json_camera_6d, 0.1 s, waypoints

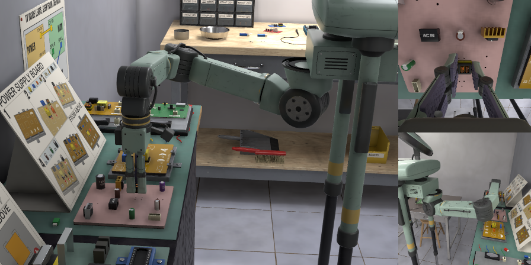R -143 117 1380, -2 93 37, 7 -37 93, 21. Base. Camera 669, 2 -93 -37
{"arm": {"position": [-0.143, 0.117, 1.380], "rotation": [-0.997, -0.041, 0.057, 0.069, -0.370, 0.926], "gripper": 0.021}, "base": [0.000, 0.000, 0.000]}

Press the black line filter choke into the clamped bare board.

{"arm": {"position": [-0.150, 0.082, 1.403], "rotation": [-0.997, -0.045, 0.062, 0.075, -0.369, 0.926], "gripper": 0.012}, "base": [-0.001, 0.000, 0.000]}
